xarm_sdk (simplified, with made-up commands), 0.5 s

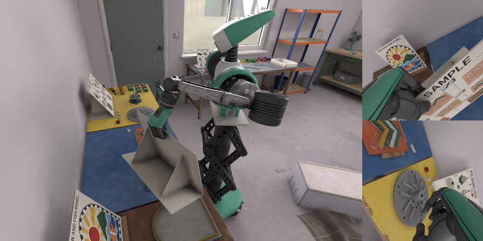R 443 -399 131, 29 -37 -88, 79 61 0, 11, tips 18 29 107, 18 65 108, 6 44 74, -10 40 66, -22 39 59. L 336 369 362, -22 -16 -96, -77 -58 27, 0, tips 15 -37 124, 21 -50 125, 4 -49 124, -12 -48 121, -27 -53 109. Base. Camera 251 990 837, 1 -84 -55, -100 -3 3
right.set_servo_cartesian([443.0, -399.5, 131.1, 179.9, 27.8, 127.9])
right.set_gripper_position(96)
right.move_thumb(17.7, 28.6, 106.6)
right.move_index(17.5, 65.2, 107.7)
right.move_middle(6.2, 43.6, 74.0)
right.move_ring(-9.7, 40.1, 65.9)
right.move_little(-21.5, 39.5, 59.2)
left.set_servo_cartesian([336.1, 368.9, 362.5, 164.4, 0.3, -53.4])
left.set_gripper_position(0)
left.move_thumb(15.5, -36.6, 124.2)
left.move_index(21.4, -50.5, 125.5)
left.move_middle(3.5, -49.2, 123.8)
left.move_ring(-12.2, -48.0, 121.3)
left.move_little(-27.4, -52.8, 109.2)
base.move(0.0, 0.0, 0.0)

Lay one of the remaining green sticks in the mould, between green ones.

right.set_servo_cartesian([442.5, -399.1, 131.7, 179.9, 27.9, 127.8])
right.set_gripper_position(99)
right.move_thumb(17.8, 28.5, 106.3)
right.move_index(17.5, 65.0, 107.6)
right.move_middle(6.2, 43.9, 73.4)
right.move_ring(-9.8, 39.7, 65.6)
right.move_little(-21.3, 39.5, 59.2)
left.set_servo_cartesian([335.4, 369.5, 363.4, 164.5, 0.2, -53.3])
left.set_gripper_position(5)
left.move_thumb(15.4, -48.7, 120.2)
left.move_index(19.9, -41.6, 121.6)
left.move_middle(4.0, -46.0, 122.0)
left.move_ring(-12.2, -46.1, 120.4)
left.move_little(-27.5, -52.8, 109.5)
base.move(0.0, -13.2, -10.3)
